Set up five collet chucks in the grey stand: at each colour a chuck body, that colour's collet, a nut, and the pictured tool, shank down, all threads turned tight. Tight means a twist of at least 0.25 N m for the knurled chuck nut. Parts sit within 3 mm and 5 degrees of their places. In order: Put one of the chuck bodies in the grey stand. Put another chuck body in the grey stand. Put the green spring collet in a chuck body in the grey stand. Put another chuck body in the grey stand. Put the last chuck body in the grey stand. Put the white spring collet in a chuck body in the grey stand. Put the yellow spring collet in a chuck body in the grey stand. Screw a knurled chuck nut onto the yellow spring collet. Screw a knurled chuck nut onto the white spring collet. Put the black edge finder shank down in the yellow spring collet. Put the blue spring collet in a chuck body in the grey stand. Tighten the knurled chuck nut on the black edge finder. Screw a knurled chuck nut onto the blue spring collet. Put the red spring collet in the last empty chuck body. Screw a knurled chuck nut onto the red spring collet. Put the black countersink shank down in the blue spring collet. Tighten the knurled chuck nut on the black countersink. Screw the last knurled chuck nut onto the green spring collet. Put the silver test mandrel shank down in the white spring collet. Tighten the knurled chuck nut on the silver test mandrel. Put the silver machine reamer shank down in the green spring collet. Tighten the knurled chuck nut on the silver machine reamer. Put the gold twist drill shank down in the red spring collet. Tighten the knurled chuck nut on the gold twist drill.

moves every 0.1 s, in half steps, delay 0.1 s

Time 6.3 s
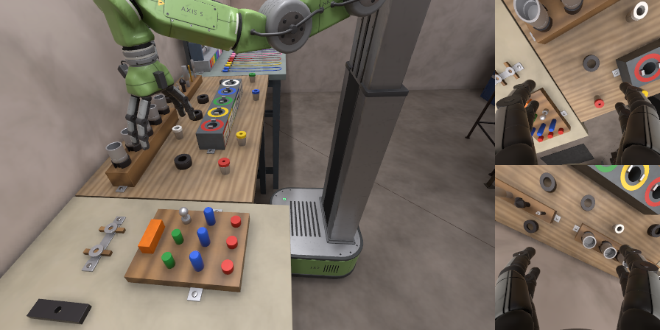C539 R416555458498600501546502411125t518430647i518571647m482571647r482430647e491501481 L445571376501600500563499578125t518570647i518430647m482430647r482570647e517526396

R502572422504410508500t500508500i500489500m500489500r500511500 L392516508500592504500t500492500i500511500m500511500r500489500
R502568426504414506500t500506500i500489500m500489500r500511500 L396514508500588504500t500494500i500511500m500511500r500489500
R502560434504422506500t500504500i500489500m500489500r500511500 L406514507498580504500t500495500i500511500m500511500r500489500
R501546450502440506500t500505500i500489500m500489500r500511500 L426510504498564504500t500495500i500511500m500511500r500489500
R502532466502458504500t500507500i500489500m500489500r500511500 L450508503500544504500t500493500i500511500m500511500r500489500
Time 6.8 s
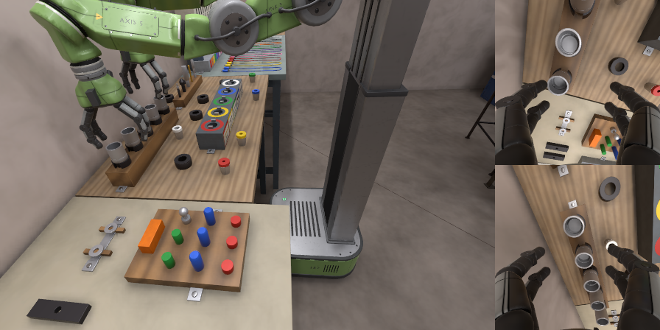C539 R416573437493600501595507470093t518444647i518553647m482553647r482448647e490504471 L416576377501600500600499510093t518556647i518448647m482448647r482552647e491523393

R503514484500478502500t500508500i500489500m500489500r500511500 L476502503500524504500t500492500i500511500m500511500r500489500
Rt500509500i500489500m500489500r500511500 Lt500491500i500512500m500512500r500488500e486522501
Rt500509500i500488500m500488500r500512500 Lt500491500i500512500m500512500r500488500e492524500
R504496504t500509500i500488500m500488500r500512500 Lt500491500i500512500m500512500r500488500e492520500
Rt500508500i500489500m500489500r500511500 Lt500492500i500506500m500507500r500494500
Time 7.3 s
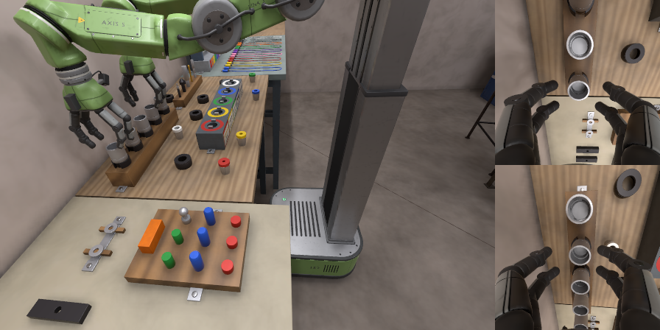C539 R415578432491600501599509489065t518455647i518536647m482536647r482464647e489504468 L409578377500600500599500489064t518544647i518464647m482464647r482536647e486522392

Rt500511500i500494500m500494500r500506500 Lt500489500i500506500m500506500r500494500
Rt500512499i500496499m500496499r500504499 Lt500488500i500504500m500504500r500496500
Rt500502499i500497499m500497499r500503499 L502498502t500498499i500504499m500504499r500496499
Rt500504499i500491498m500491498r500509498 Lt500494498i500512497m500512497r500488497
Rt500502500i500499500m500499500r500500501 Lt500496500i500501500m500501500r500499500
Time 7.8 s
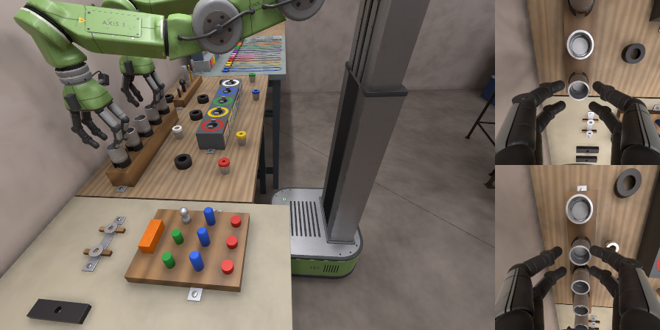C539 R415578432491600501599509489040t518470646i518526646m482526646r482474646e489504468 L409578377500600500599500489041t518530647i518473647m482474647r482527647e486522392

R506496504t500504500r500498500 L504496504t500492499i500507498m500507498r500493498
R508496506t500504501i500504501m500504501r500496501 L506496504t500500501i500495501m500495501r500505501
Rt500504499i500495499m500495499r500505498 L506496504t500500501
Rt500501500i500501500m500501500r500499500
Rt500501500r500499500 Lt500499500i500498501e490514499
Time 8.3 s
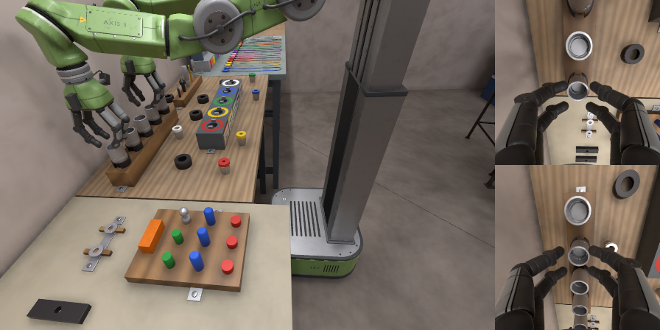C539 R416578433491600501599509489032t518475646i518522646m482522646r482477646e490505468 L410578378499600500599501489035t518526647i518476646m482476646r482524646e486522392

Le490514499
hold
Le492506498
R504500502
R504518502 L504510502
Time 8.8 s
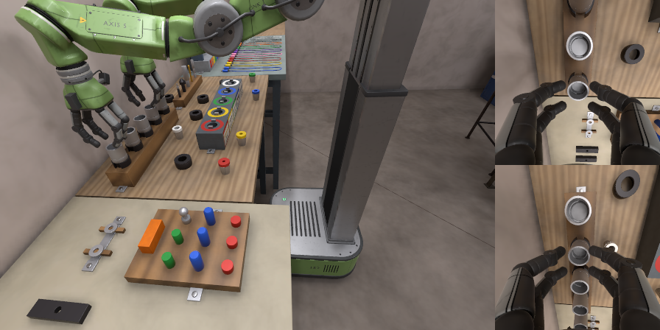C539 R416578433491600501599509489034t518475646i518525646m482525646r482475646e490505468 L410577378500600500599501489035t518525647i518474647m482475646r482525646e486523392

R506538502t500502500i500498500m500498500r500502500e496524498 L502524500500500498500e496500500
R504542504t500505500i500496500m500496500r500504500 L502534500
R504534504 L502532502t500497500i500503500m500502500r500498500
R502516502500500502500t500505500i500496500m500496500r500504500 L502526502t500495500i500505500m500508500r500492500
Rt500505500i500496500m500496500r500504500 L504518504t500495500i500505500m500504500r500491500
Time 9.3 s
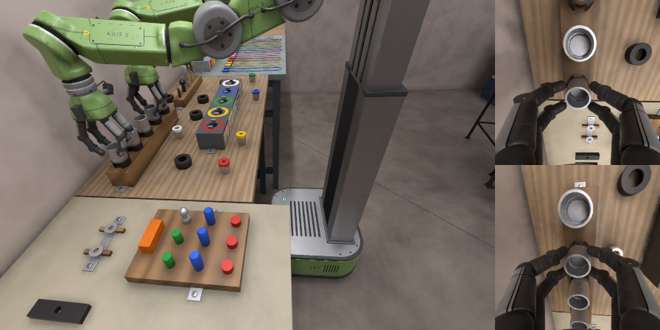C539 R416587433491600501599509489025t518480646i518521646m482521646r482479646e489509468 L410585377501600500599499489030t518523647i518477647m482477646r482523646e486525392

Ri500496500m500496500r500504500 L504506502t500495500i500505500m500504500r500496500
Rt500501500i500500501m500499500r500501500 Lt500495500i500505500m500504500r500496500
R504498504t500505498i500494498m500494498r500505498 Lt500497499i500505499m500505499r500496499
Rt500509496i500488495m500489496r500512496 Lt500494497i500510496m500510497r500489496
Rt500512495i500484493m500485494r500515494 Lt500490495i500516493m500515494r500484493
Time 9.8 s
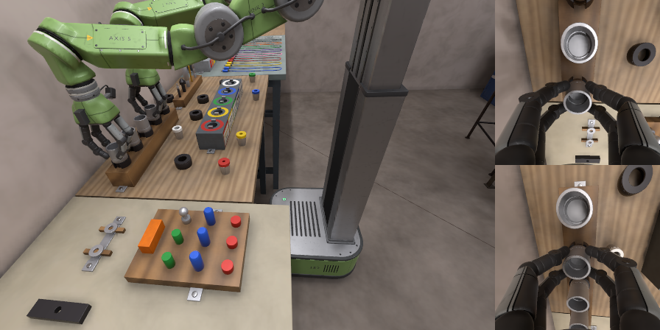C539 R416587433491600501599509489021t519482647i518519646m482518646r482482646e489509468 L410587377501600500599500489021t518519647i518481647m482482646r482518646e486525392

R504492502i500486495 Lt500490496i500514494m500513495r500485494
R504472502
R504446502i500486495m500486495r500514495 L504492502m500511496
R502418502t499511495i500483493m500483493r500516493 L504472502
R506404504t499513494i500481492m500481492r500518492 L504446502i500514494m500512495r500485494
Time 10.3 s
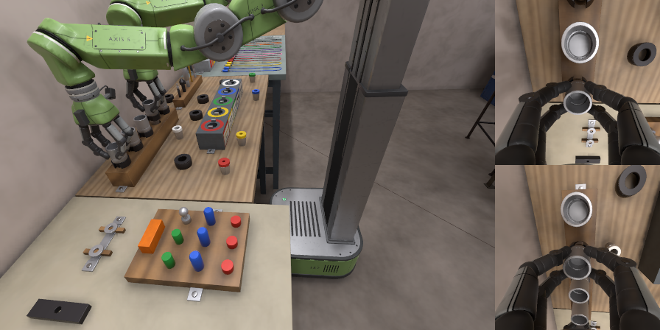C539 R416581433491600501599509489017t519484646i518517646m482517646r482484645e490509468 L410587377501600500599499489018t519517646i518483646m482484645r482516645e486525392

R513412511t499514494i500480491m500480491r500519492 L502418502t499489496i500516493m500515494r500483493
R523432521 L506406506t499488495i500518492m500517493r500481492
R540456538 L511412511t500487495i500520492m500518492r500480491e494472502
R553470551 L519432521
R568484566 L532458536
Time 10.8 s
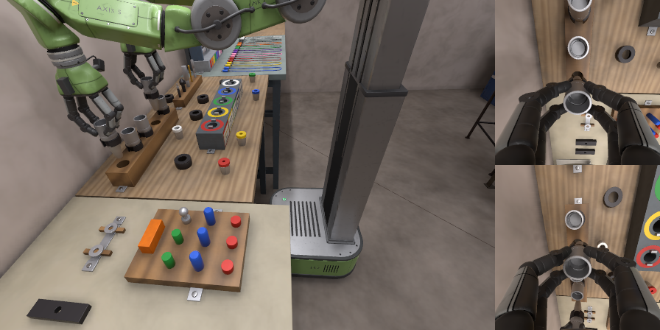C539 R421564437490600501599510489017t519485645i518517645m482517645r482484645e495506472 L410568378500600500599500489017t519516645i518483646m482484645r482516645e486520393

R578494576 L545474550
R583498582 L562484567
R585500584 L572490578
R587502583 L579498586
R585502584e577532548 L579500586
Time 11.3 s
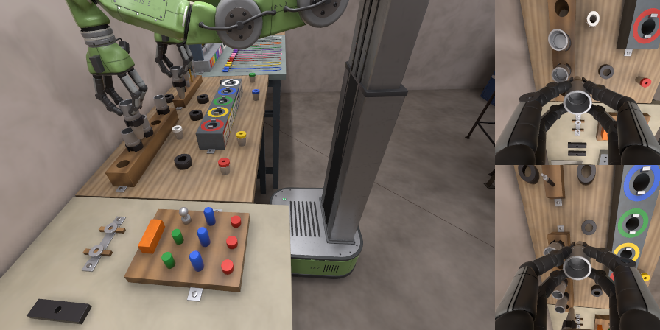C539 R440564457490600500599510489017t519485645i518517645m482517645r482484645e515516485 L424564394500600500599500489017t519516645i518483646m482484645r482516645e497522399

R583504584e572544544 L577502586e570500530
R579504586e572542540 L575500588e568494526
R579504588e574534538 L575502588e565498524
R579504588e576528534 L575502588e561502521
R577504590e576522528 L575502588
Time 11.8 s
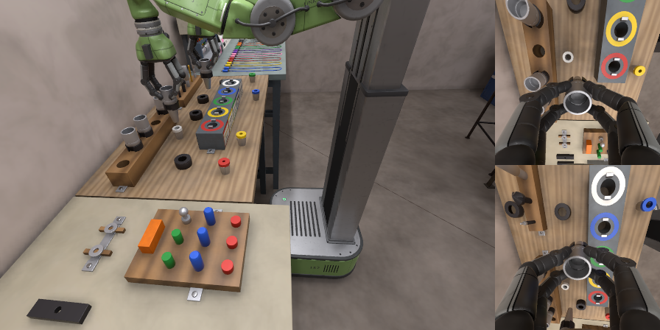C539 R461566479490600500599510489017t519485645i518517645m482517645r482484645e536526497 L443565416500600500599500489017t519516645i518483646m482484645r482516645e516524407

R573504590e573512522 L573500588
R563504589e565504515 L573502590
R551504583e550504507 L571502592e537506510
R532502568e528504502 L567504592e527510511
R517502549 L563504593e519506513
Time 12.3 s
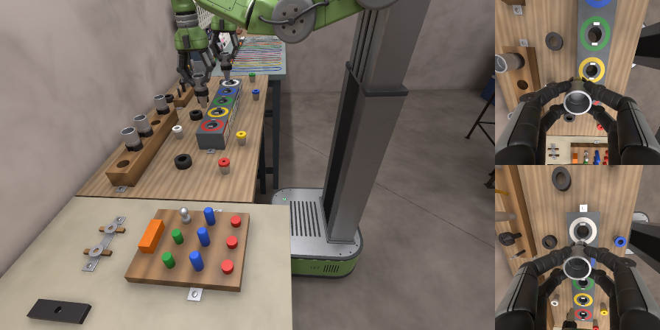C539 R476568501490600500599510489017t519485645i518517645m482517645r482484645e554530502 L461567440500600500599500489017t519516645i518483646m482484645r482516645e529525410

R506498528 L553502591
L545502584
L530500568
L515496547
L505496526
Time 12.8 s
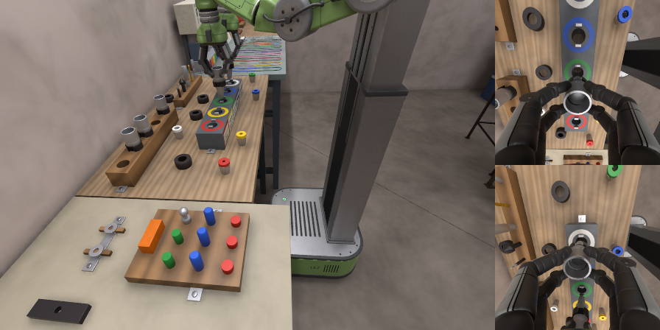C539 R477568506491600501599509489016t519485645i518517645m482517645r482484645e556530502 L472568461500600499599500489017t519516645i518483646m482484645r482516645e531525414

L502496508t498488495i501520491m501518492r501480491
Li501520491m501518492r501480491
Li501520491m501518492r501480491
Lt499488495i501520491m501518492r501480491
Li501520491m501518492r501480491
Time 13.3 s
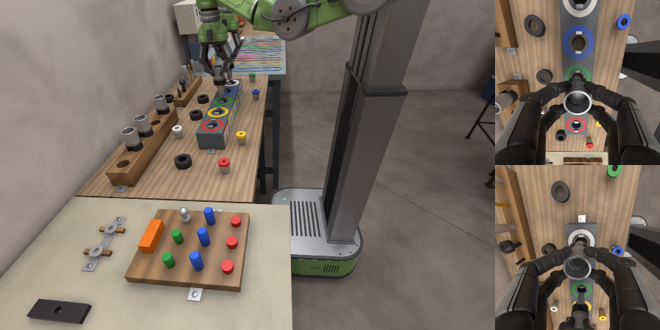C539 R477568506491600501599509489016t519485645i518517645m482517645r482484645e556530502 L472568463501600500599499489017t519516645i518483646m482484645r482516645e530524416

Li501520491m501518492r501480491
Li501520491m501518492r501480491
Li501520491m501518492r501480491
Li501520491m501518492r501480491
R502496496 L502496496i501520491m501518492r501480491
R502496494 L502496494i501520491m501518492r501480491
R502496494 Li501520491m501518492r501480491
Li501520491m501518492r501480491
Li501520491m501518492r501480491
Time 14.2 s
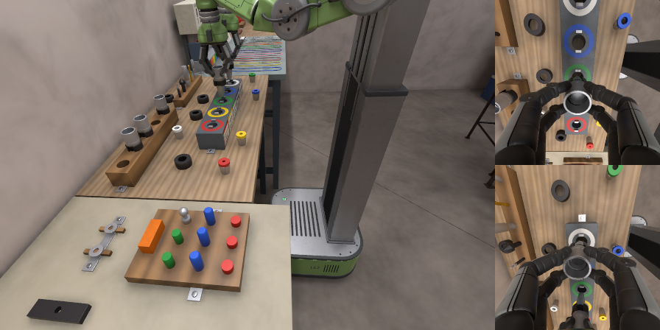C539 R477569506491600501599509489016t519485645i518517645m482517645r482484645e556530502 L472568462501600500599499489017t519516645i518483646m482484645r482516645e530525416

Li501520491m501518492r501480491
R504498498 L504500498i501520491m501518492r501480491
R504518498 L504518498i501520491m501518492r501480491
R502540498500500498500 L504540498i501520491m501518492r501480491
R502554500 L504554498i501520491m501518492r501480491
R502554500 L502554498i501520491m501518492r501480491
